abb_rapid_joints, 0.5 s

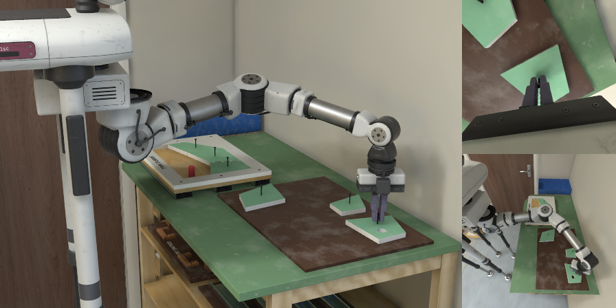R joints -20 102 105 73 75 80 -122, 841 -160 44, 1 1 -100, 95 -31 0, 6. Torso joints 630. Base. Camera 22 -1574 729, 28 91 -31, 96 -29 -1
MoveAbsJ [-19.8,101.6,105.1,72.8,75.0,79.8,-122.1], vmax, fine, tool0;
g_MoveTo 6.5;
Set_torso [629.9];
Set_base [0.0,0.0,0.0];

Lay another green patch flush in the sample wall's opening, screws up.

MoveAbsJ [-22.4,106.5,101.8,74.8,71.6,83.8,-121.7], vmax, fine, tool0;
g_MoveTo 0.4;
